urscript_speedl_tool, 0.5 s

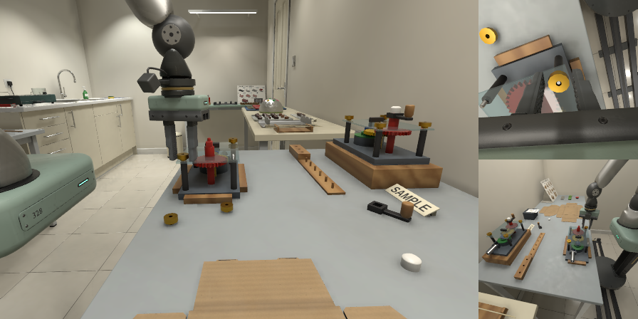R -120 133 505, 0 100 0, -97 0 23, 33. Base. Camera 1029, 0 28 96, 100 1 0

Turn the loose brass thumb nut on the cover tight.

speedl(in_tool([0.000, 0.000, -0.002, 0.01, 0.01, -2.24]), a=5)
rq_move(177)
set_base([0.000, 0.000, 0.000])
